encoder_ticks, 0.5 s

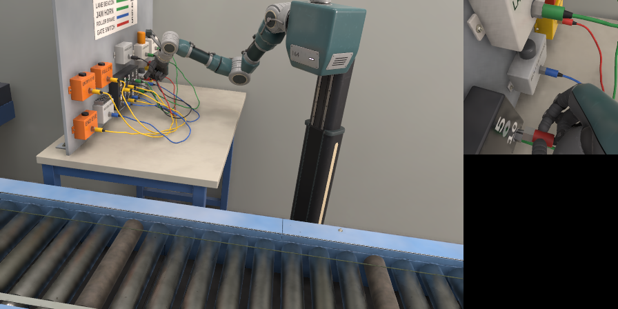R joints -6 39 34 98 10 -93 121, 382 -630 970, 59 -16 -79, -64 -69 -34, 2, tips 17 36 106, 18 59 109, 7 45 63, -10 43 56, -22 42 51. Torso joints 803. Base. Camera 1139 989 1486, -56 -71 -43, -81 58 9
1978,2497,2438,3168,2167,985,3426,2,17,36,106,18,59,109,7,45,63,-10,43,56,-22,42,51,803,0,0,2048

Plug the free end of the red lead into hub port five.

2025,2518,2411,3127,2168,951,3430,0,23,64,85,27,28,79,7,45,62,-10,44,55,-21,41,51,803,0,0,2048
